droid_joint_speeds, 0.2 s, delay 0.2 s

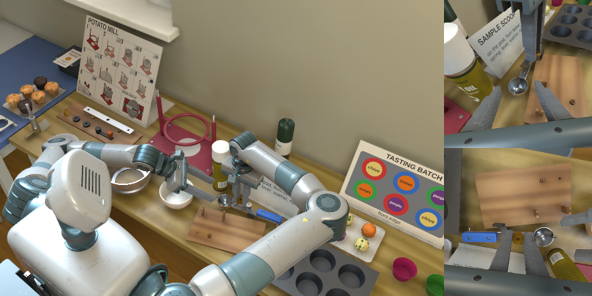R joints 91 21 -97 99 -91 84 -108, 592 -48 102, 0 0 -100, -8 100 0, 22. L joints 46 44 -59 130 -135 61 26, 566 60 101, 48 -59 -65, -77 -64 0, 68. Torso joints 761. Base. Camera -191 -546 1317, 56 41 -72, 60 -80 1

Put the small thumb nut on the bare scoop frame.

[-0.03, 0.01, -0.02, -0.11, -0.03, -0.02, -0.57, 0.88, 0.02, -0.13, -0.10, -0.22, -0.08, -0.11, -0.04, 0.47, 0.001, 0.000, 0.000, 0.00]
